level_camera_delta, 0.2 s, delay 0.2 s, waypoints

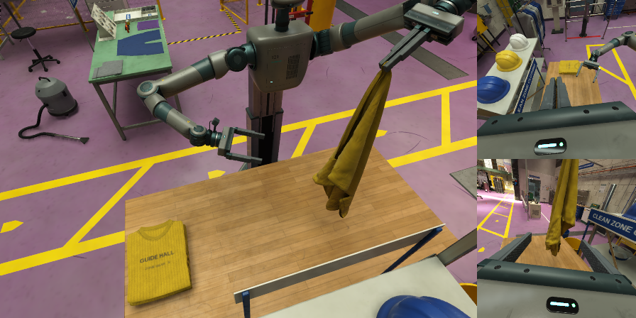R 58 762 720, 97 18 -14, -14 0 -99, 128. L 384 369 645, -73 57 -37, -45 0 89, 5. Base. Camera 1248, -3 75 66, 100 4 0

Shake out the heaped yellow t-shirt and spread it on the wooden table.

R500500500 L500447500499500500495 B500500500
